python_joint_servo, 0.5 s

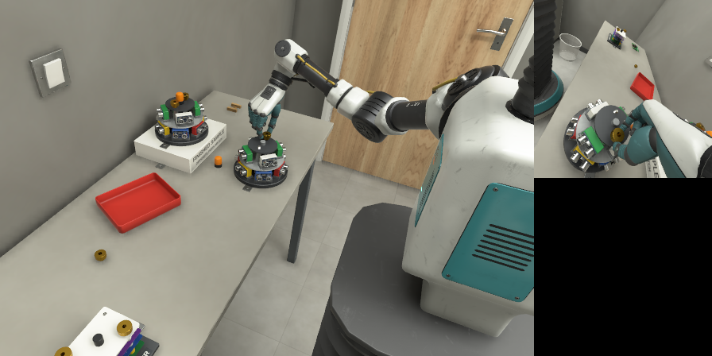R joints 36 43 68 73 -101 -75, 481 -457 124, 0 0 -100, 36 93 0, 9, tips 15 30 124, 15 65 126, 6 44 74, -10 40 66, -21 39 60. Torso joints 378. Base. Camera 148 464 737, 25 -74 -63, -92 -38 7
arm.servo_j([0.632, 0.752, 1.183, 1.276, -1.760, -1.309])
arm.gripper.move(0.009)
arm.move_thumb(0.015, 0.030, 0.124)
arm.move_index(0.015, 0.065, 0.126)
arm.move_middle(0.006, 0.044, 0.074)
arm.move_ring(-0.010, 0.040, 0.066)
arm.move_little(-0.021, 0.039, 0.060)
torso.move(0.378)
base.move(0.000, 0.000, 0.000)

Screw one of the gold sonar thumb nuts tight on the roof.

arm.servo_j([0.447, 0.843, 1.388, 1.329, -1.515, -0.962])
arm.gripper.move(0.000)
arm.move_thumb(0.016, 0.037, 0.122)
arm.move_index(0.016, 0.056, 0.123)
arm.move_middle(0.006, 0.044, 0.071)
arm.move_ring(-0.010, 0.040, 0.063)
arm.move_little(-0.021, 0.039, 0.057)
